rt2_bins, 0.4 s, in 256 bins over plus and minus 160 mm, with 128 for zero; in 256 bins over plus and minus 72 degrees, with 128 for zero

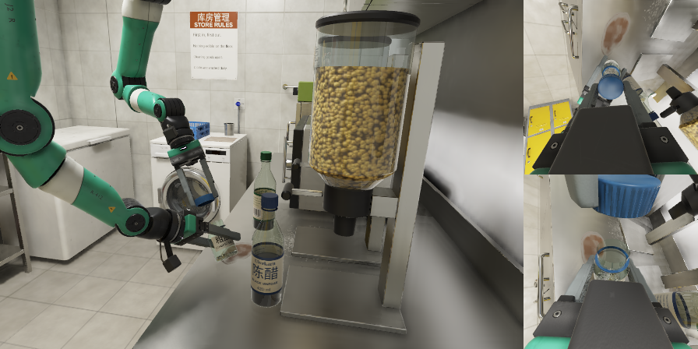R 231 57 62, 59 66 -46, 77 -28 58, 55. L 167 82 158, 48 -34 -81, 87 33 38, 46. Base. Camera 431 -634 431, -16 95 -27, 98 18 3

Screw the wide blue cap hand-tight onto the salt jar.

0 128 128 128 128 128 128 110 133 125 120 128 128 128 141 128 128 128
